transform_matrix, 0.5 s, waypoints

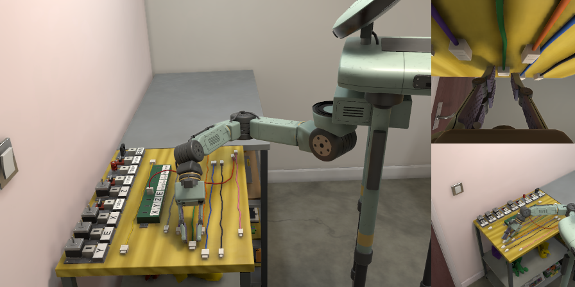R 559 379 29, -27 72 -64, -94 -35 0, 26. Base. Camera 150 1279 754, 31 -85 -42, -95 -32 -5
matrix: 0.222 -0.938 -0.266 0.559 -0.603 -0.347 0.719 0.379 -0.766 0.001 -0.642 0.029; gripper: 0.026
base: 0.000 0.000 0.000

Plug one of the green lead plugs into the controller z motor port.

matrix: 0.222 -0.938 -0.266 0.559 -0.603 -0.347 0.719 0.379 -0.766 0.001 -0.642 0.028; gripper: 0.000
